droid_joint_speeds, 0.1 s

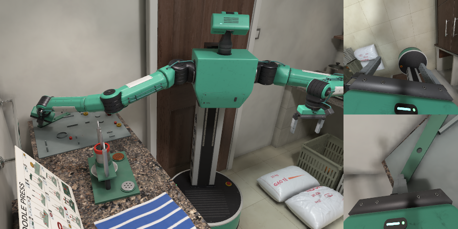R joints 72 53 108 53 72 48 85, 99 -1023 31, -45 -43 -78, -8 89 -44, 0. L joints 84 68 -72 126 96 -101 58, 448 317 188, 0 0 -100, 0 -100 0, 110. Torso joints 685. Base. Camera 1448 -392 814, -88 7 -47, 7 100 3

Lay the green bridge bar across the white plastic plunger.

[-0.02, 0.02, 0.00, -0.04, -0.01, 0.01, 0.03, 1.00, 0.00, 0.00, 0.00, 0.00, 0.00, 0.00, 0.00, 0.00, 0.000, 0.000, 0.000, 0.00]
